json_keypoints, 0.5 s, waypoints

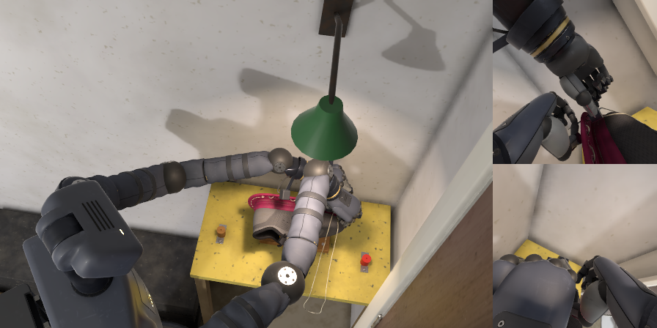R 695 -9 218, -5 7 -100, 64 -76 -9, 5, tips 17 32 106, 18 62 108, 7 44 74, -10 40 66, -22 39 59. L 734 33 218, 39 -39 -83, -65 53 -55, 0, tips 18 -39 106, 19 -51 108, 7 -44 67, -10 -42 60, -22 -40 54. Base. Camera 119 -448 1487, 28 47 -83, 87 -50 1
{"right": {"points": [700.7, -17.8, 337.0, 686.3, 0.8, 218.7, 702.7, -18.5, 216.4], "thumb": [17.2, 32.2, 106.3], "index": [17.9, 61.7, 107.9], "middle": [6.6, 43.7, 73.9], "ring": [-10.0, 40.2, 65.8], "little": [-21.7, 39.1, 59.4]}, "left": {"points": [687.6, 79.8, 318.5, 727.5, 37.9, 212.9, 740.5, 27.4, 223.9], "thumb": [17.5, -38.8, 105.8], "index": [19.2, -50.9, 107.8], "middle": [6.8, -44.1, 67.0], "ring": [-10.2, -41.6, 59.6], "little": [-21.9, -40.3, 54.2]}, "base": [0.0, 0.0, 0.000]}

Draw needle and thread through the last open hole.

{"right": {"points": [703.3, -24.3, 340.3, 688.4, -1.1, 222.9, 706.0, -19.1, 219.8], "thumb": [16.8, 32.1, 106.1], "index": [17.9, 61.5, 107.8], "middle": [6.6, 43.8, 74.1], "ring": [-10.0, 40.5, 65.4], "little": [-21.7, 39.5, 59.5]}, "left": {"points": [719.0, 114.3, 317.2, 759.0, 72.6, 211.6, 772.0, 62.0, 222.5], "thumb": [18.5, -47.8, 100.8], "index": [21.2, -41.4, 100.8], "middle": [6.8, -44.6, 64.1], "ring": [-10.3, -41.6, 59.1], "little": [-20.8, -41.3, 53.0]}, "base": [-0.1, 0.0, -0.001]}
